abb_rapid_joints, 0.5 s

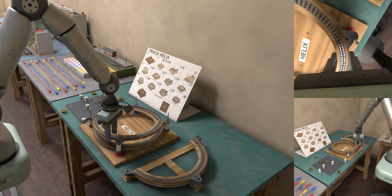R joints 9 25 -5 123 4 32 44, 449 -98 83, 0 0 -100, -88 -48 0, 34. Torso joints 512. Base. Camera 37 -886 691, 53 72 -45, 81 -59 3
MoveAbsJ [9.4,25.3,-4.9,122.6,4.4,32.1,43.5], vmax, fine, tool0;
g_MoveTo 34.5;
Set_torso [512.5];
Set_base [0.0,0.0,0.0];

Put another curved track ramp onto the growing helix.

MoveAbsJ [9.5,25.7,-4.8,122.7,4.5,31.6,43.4], vmax, fine, tool0;
g_MoveTo 47.5;
Set_base [0.0,-0.1,0.0];
